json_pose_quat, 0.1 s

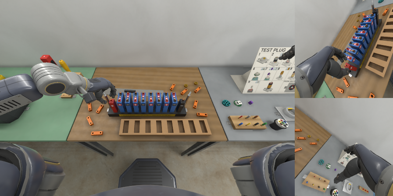R 450 -567 355, 0 -1 -100, 100 1 0, 96, tips 15 -12 123, 21 106 124, 4 106 125, -13 107 122, -28 104 102. L 403 180 209, 0 -1 -100, -82 57 0, 28, tips 15 -25 124, 24 -68 125, 6 -68 125, -10 -40 65, -21 -39 60. Base. Head 0 54. Camera 105 -1 628, 58 0 -81, 0 -100 0
{"right": {"position": [0.450, -0.567, 0.355], "rotation": [0.003, 0.704, 0.710, -0.002], "gripper": 0.096, "thumb": [0.015, -0.012, 0.123], "index": [0.021, 0.106, 0.124], "middle": [0.004, 0.106, 0.125], "ring": [-0.013, 0.107, 0.122], "little": [-0.028, 0.104, 0.102]}, "left": {"position": [0.403, 0.180, 0.209], "rotation": [0.002, 0.465, -0.885, 0.003], "gripper": 0.028, "thumb": [0.015, -0.025, 0.124], "index": [0.024, -0.068, 0.125], "middle": [0.006, -0.068, 0.125], "ring": [-0.010, -0.040, 0.065], "little": [-0.021, -0.039, 0.060]}, "base": [0.000, 0.000, 0.000], "head": [-0.001, 0.949]}

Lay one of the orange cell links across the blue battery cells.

{"right": {"position": [0.450, -0.567, 0.354], "rotation": [0.003, 0.704, 0.710, -0.003]}, "left": {"position": [0.396, 0.233, 0.208], "rotation": [0.000, 0.421, -0.907, -0.002], "gripper": 0.026, "index": [0.023, -0.069, 0.125], "ring": [-0.010, -0.040, 0.066], "little": [-0.021, -0.040, 0.060]}}
